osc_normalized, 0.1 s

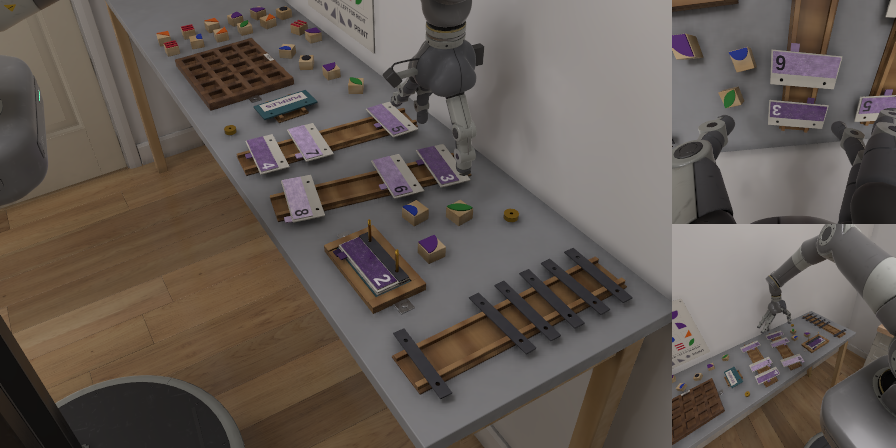R 759 -29 101, 2 2 -100, 3 100 2, 134, tips 0 -80 176, 30 122 159, 0 78 179, -30 124 157. Camera 297 -844 723, 23 72 -66, 93 -36 -7

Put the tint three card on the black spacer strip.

[0.072, 0.054, -0.078, 0.000, 0.009, -0.027, -0.78, 0.000, 0.000, 0.000, 0.000, 0.000, 0.000, 0.000, 0.000, 0.000, 0.000, 0.000, 0.000]
